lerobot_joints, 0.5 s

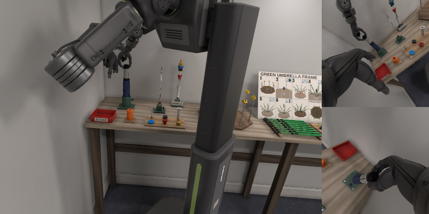R joints 93 34 -120 88 89 -38 11, 554 -131 266, -16 -16 -97, 69 68 -23, 28, tips 13 19 104, 20 59 105, 5 59 105, -8 34 48, -18 34 44. L joints 11 51 -31 138 51 -71 3, 357 130 302, 0 0 -100, -58 81 0, 81, tips 13 11 103, 20 -89 104, 5 -90 105, -8 -34 55, -18 -33 50. Torso joints 922. Base. Camera -379 721 545, 56 -73 -39, -77 -63 6
{"right_j1.pos": 92.5, "right_j2.pos": 34.2, "right_j3.pos": -120.2, "right_j4.pos": 87.5, "right_j5.pos": 88.6, "right_j6.pos": -37.6, "right_j7.pos": 10.7, "right_grip.pos": 34, "right_thumb_x.pos": 13.5, "right_thumb_y.pos": 19.0, "right_thumb_z.pos": 104.4, "right_index_x.pos": 20.0, "right_index_y.pos": 59.5, "right_index_z.pos": 105.3, "right_middle_x.pos": 5.4, "right_middle_y.pos": 59.0, "right_middle_z.pos": 105.2, "right_ring_x.pos": -8.3, "right_ring_y.pos": 33.9, "right_ring_z.pos": 48.5, "right_little_x.pos": -18.3, "right_little_y.pos": 34.3, "right_little_z.pos": 43.6, "left_j1.pos": 11.2, "left_j2.pos": 51.4, "left_j3.pos": -31.3, "left_j4.pos": 138.4, "left_j5.pos": 50.9, "left_j6.pos": -70.5, "left_j7.pos": 2.6, "left_grip.pos": 100, "left_thumb_x.pos": 12.7, "left_thumb_y.pos": 10.6, "left_thumb_z.pos": 103.2, "left_index_x.pos": 19.7, "left_index_y.pos": -89.0, "left_index_z.pos": 104.3, "left_middle_x.pos": 5.5, "left_middle_y.pos": -89.5, "left_middle_z.pos": 105.2, "left_ring_x.pos": -8.3, "left_ring_y.pos": -33.8, "left_ring_z.pos": 55.4, "left_little_x.pos": -17.8, "left_little_y.pos": -32.6, "left_little_z.pos": 50.5, "t1.pos": 921.9, "forward.pos": 0.0, "left.pos": 0.0, "turn_left.pos": 0.0}

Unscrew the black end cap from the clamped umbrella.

{"right_j1.pos": 81.8, "right_j2.pos": 26.2, "right_j3.pos": -104.1, "right_j4.pos": 63.7, "right_j5.pos": 117.0, "right_j6.pos": -69.2, "right_j7.pos": -90.8, "right_grip.pos": 16, "right_thumb_x.pos": 14.3, "right_thumb_y.pos": 36.7, "right_thumb_z.pos": 99.6, "right_index_x.pos": 19.2, "right_index_y.pos": 51.4, "right_index_z.pos": 103.3, "right_middle_x.pos": 4.6, "right_middle_y.pos": 50.3, "right_middle_z.pos": 102.5, "right_ring_x.pos": -8.3, "right_ring_y.pos": 34.6, "right_ring_z.pos": 47.9, "right_little_x.pos": -18.3, "right_little_y.pos": 35.4, "right_little_z.pos": 42.6, "left_j1.pos": 11.1, "left_j2.pos": 51.3, "left_j3.pos": -31.5, "left_j4.pos": 138.1, "left_j5.pos": 50.6, "left_j6.pos": -70.3, "left_j7.pos": 2.4, "left_grip.pos": 100, "left_thumb_x.pos": 12.7, "left_thumb_y.pos": 10.3, "left_thumb_z.pos": 103.3, "left_index_x.pos": 19.7, "left_index_y.pos": -89.0, "left_index_z.pos": 104.2, "left_middle_x.pos": 5.5, "left_middle_y.pos": -89.5, "left_middle_z.pos": 105.3, "left_ring_x.pos": -8.3, "left_ring_y.pos": -33.7, "left_ring_z.pos": 56.3, "left_little_x.pos": -17.6, "left_little_y.pos": -32.6, "left_little_z.pos": 50.3, "t1.pos": 924.1, "forward.pos": 0.0, "left.pos": -0.1, "turn_left.pos": 0.0}
